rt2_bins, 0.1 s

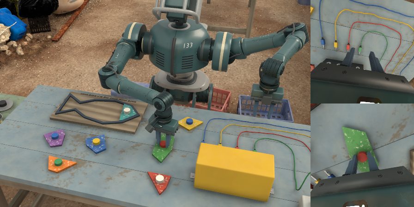R 493 44 30, 0 1 -100, -18 -98 -1, 29. L 379 410 165, 0 0 -100, 0 100 0, 44. Base. Camera 1480 287 980, -77 -22 -59, -27 96 -1

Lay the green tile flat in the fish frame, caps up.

0 126 125 138 128 128 133 255 128 128 128 128 128 128 154 128 128 128
